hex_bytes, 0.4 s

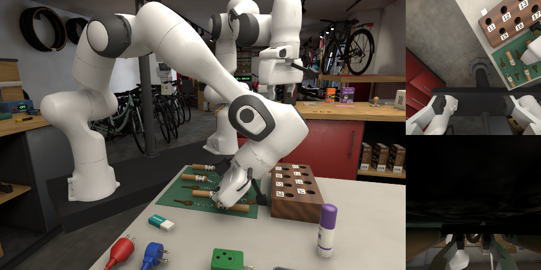R 35 309 565, -66 74 14, -21 0 -98, 24. L 254 74 774, 0 100 0, -76 0 -64, 80. Camera 326, -1 26 97, 100 2 0

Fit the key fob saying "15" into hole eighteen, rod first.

8067FF805800800800FFF8007FF800800800800000
